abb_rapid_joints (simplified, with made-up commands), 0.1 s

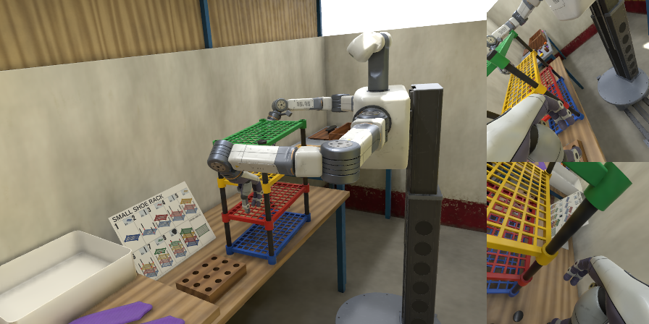R joints 74 64 -72 94 97 -60 -23, 577 -298 335, 0 0 -100, 66 75 0, 61, tips 15 9 124, 24 84 125, 6 84 125, -10 40 65, -21 39 59. L joints 89 82 -87 87 127 -96 -95, 421 449 361, 0 0 -100, 22 97 0, 34, tips 15 -22 124, 24 -71 125, 6 -71 125, -10 -41 66, -21 -39 59. Torso joints 706. Base. Camera 50 1474 848, 33 -89 -30, -94 -32 -10
T_ROB_R: MoveAbsJ [74.1,64.1,-71.5,94.3,97.2,-60.2,-23.3], v10, fine, tool0;
T_ROB_R: g_MoveTo 60.5;
T_ROB_R: Set_thumb [14.6,8.9,124.4];
T_ROB_R: Set_index [23.9,84.5,125.0];
T_ROB_R: Set_middle [6.3,84.4,125.1];
T_ROB_R: Set_ring [-9.6,39.8,65.4];
T_ROB_R: Set_little [-21.2,38.9,59.2];
T_ROB_L: MoveAbsJ [89.0,81.9,-87.3,87.3,126.8,-95.7,-95.2], v10, fine, tool0;
T_ROB_L: g_MoveTo 34.1;
T_ROB_L: Set_thumb [14.7,-22.2,124.3];
T_ROB_L: Set_index [23.8,-71.4,125.4];
T_ROB_L: Set_middle [5.9,-71.3,124.9];
T_ROB_L: Set_ring [-9.6,-40.5,65.9];
T_ROB_L: Set_little [-21.4,-39.3,59.3];
Set_torso [706.1];
Set_base [0.0,0.0,0.0];

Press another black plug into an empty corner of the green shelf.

T_ROB_R: MoveAbsJ [69.2,63.5,-75.4,92.9,95.8,-52.1,-25.7], v400, fine, tool0;
T_ROB_R: g_MoveTo 60.8;
T_ROB_R: Set_thumb [14.7,8.7,124.6];
T_ROB_R: Set_index [23.9,84.4,125.0];
T_ROB_R: Set_middle [6.2,84.8,125.0];
T_ROB_R: Set_ring [-9.7,39.9,64.8];
T_ROB_R: Set_little [-21.0,38.9,59.2];
T_ROB_L: MoveAbsJ [88.9,81.9,-87.4,87.3,126.8,-95.6,-95.3], v10, fine, tool0;
T_ROB_L: Set_thumb [14.8,-22.3,124.3];
T_ROB_L: Set_middle [5.8,-71.9,125.0];
T_ROB_L: Set_ring [-9.6,-40.6,65.9];
T_ROB_L: Set_little [-21.2,-39.4,59.3];
